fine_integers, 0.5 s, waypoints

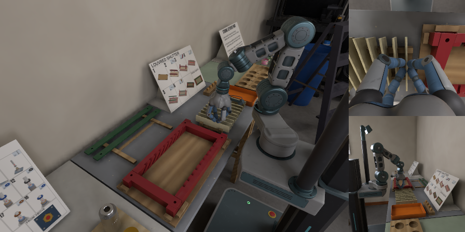R 348 -49 69, 1 0 -100, 70 71 1, 14, tips 0 -18 155, 14 0 154, 0 14 154, -15 0 154. Base. Camera 84 774 696, 43 -68 -59, -84 -54 1
34807,-4909,6927,11926,29003,65,1354,0,-1832,15525,1358,0,15395,0,1423,15395,-1538,0,15384,0,0,0

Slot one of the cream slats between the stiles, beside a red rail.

34857,-4987,6177,11924,28999,58,2406,0,-2189,15755,2112,0,15700,0,2123,15708,-2190,0,15717,7,1,-5
